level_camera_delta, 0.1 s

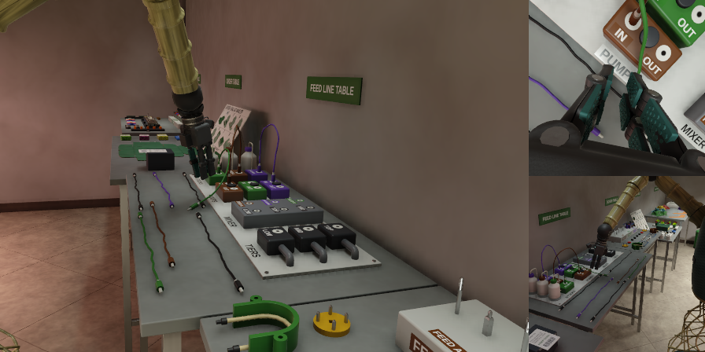R -171 279 1283, 19 97 18, 70 0 -72, 20. Camera 378, 1 22 98, 100 -4 0

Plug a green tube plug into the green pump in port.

R504512469489493512500
